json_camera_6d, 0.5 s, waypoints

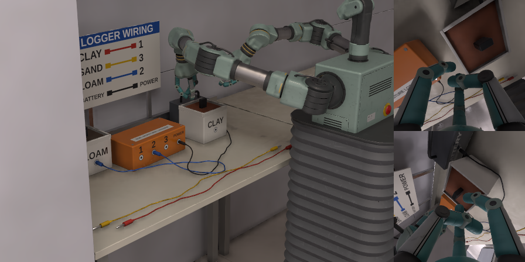R 104 -199 2541, -59 73 34, 54 67 -50, 24, tips 0 29 102, 14 8 147, -13 8 147. L -26 -141 2467, 14 85 50, 66 -46 60, 13, tips 0 -13 125, 14 -8 147, -13 -8 147. Base. Camera 1821, 0 -93 -37
{"right": {"position": [0.104, -0.199, 2.541], "rotation": [0.593, 0.114, 0.797, 0.544, 0.673, -0.501], "gripper": 0.024, "thumb": [0.000, 0.029, 0.102], "index": [0.014, 0.008, 0.147], "middle": [-0.013, 0.008, 0.147]}, "left": {"position": [-0.026, -0.141, 2.467], "rotation": [-0.738, -0.246, 0.628, 0.659, -0.458, 0.596], "gripper": 0.013, "thumb": [0.000, -0.013, 0.125], "index": [0.014, -0.008, 0.147], "middle": [-0.013, -0.008, 0.147]}, "base": [0.000, 0.000, 0.000]}

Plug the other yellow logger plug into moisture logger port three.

{"right": {"position": [0.124, -0.186, 2.518], "rotation": [0.816, 0.091, 0.571, 0.346, 0.715, -0.608], "gripper": 0.023, "thumb": [0.000, 0.028, 0.102], "index": [0.013, 0.008, 0.146], "middle": [-0.013, 0.008, 0.147]}, "left": {"position": [-0.055, -0.135, 2.387], "rotation": [-0.988, -0.059, 0.144, 0.152, -0.570, 0.808], "gripper": 0.023, "thumb": [0.000, -0.027, 0.104], "index": [0.013, -0.008, 0.147], "middle": [-0.014, -0.008, 0.147]}, "base": [0.000, 0.000, 0.000]}
